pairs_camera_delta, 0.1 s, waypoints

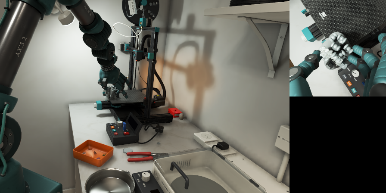R -160 -39 1045, 4 61 79, 98 13 -15, 53, tips 0 -39 144, 35 78 145, 12 36 146, -12 28 147, -35 78 145. Camera 493, 9 -95 -30

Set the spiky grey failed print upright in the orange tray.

position x=-16 y=+28 z=-69 rotation rx=+0.5 ry=-10.2 rz=-3.3 grip=-15 thumb thumb_x=+0 thumb_y=+10 thumb_z=-1 index index_x=+0 index_y=+0 index_z=+0 middle middle_x=+0 middle_y=-8 middle_z=-1 ring ring_x=+0 ring_y=-8 ring_z=-2 little little_x=+0 little_y=+0 little_z=+0
